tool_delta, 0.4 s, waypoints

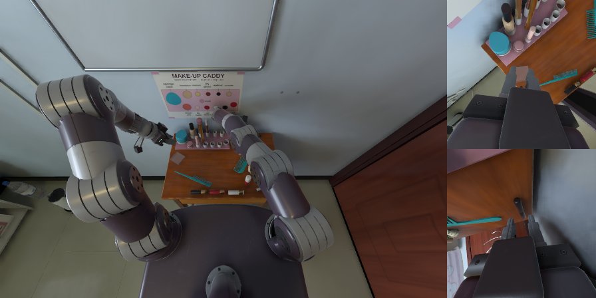R 136 735 581, 70 71 7, 1 -11 99, 29. L -246 625 451, 34 89 31, 65 1 -76, 24. Base. Head 0 57. Camera 1551, 0 84 54, 100 0 0

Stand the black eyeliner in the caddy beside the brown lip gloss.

R498501541499499499500 L500500500 E501500
